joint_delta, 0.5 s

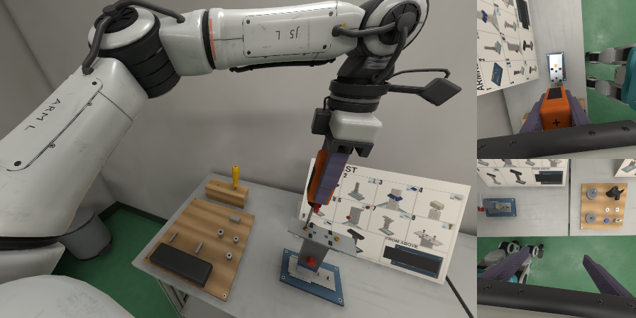R joints -8 115 31 111 -58 100 -148, 343 -374 331, 0 0 -100, 0 -100 0, 128. L joints 124 12 -100 80 -58 93 -13, 447 19 331, 2 0 -100, -98 -18 -2, 42. Torso joints 376. Base. Head 30 32. Camera 147 45 557, 74 42 -53, 49 -87 0

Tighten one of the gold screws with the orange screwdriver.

R499501500498500500499500 L492499500500502499487490 B500500500 E499500
